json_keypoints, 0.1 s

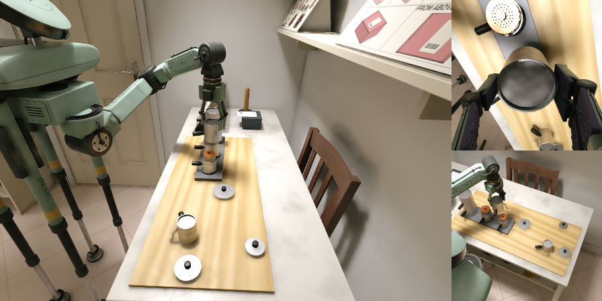R 634 162 227, 0 0 -100, 98 -21 0, 66. Base. Camera 809 -613 584, -13 85 -52, 99 17 3
{"arm": {"points": [633.9, 162.4, 347.5, 592.1, 171.5, 227.3, 676.5, 153.0, 227.6]}, "base": [0.0, 0.0, 0.000]}

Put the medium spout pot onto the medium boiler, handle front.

{"arm": {"points": [622.6, 204.7, 347.9, 587.1, 218.5, 227.7, 658.8, 190.3, 228.0]}, "base": [-0.1, -0.1, 0.000]}
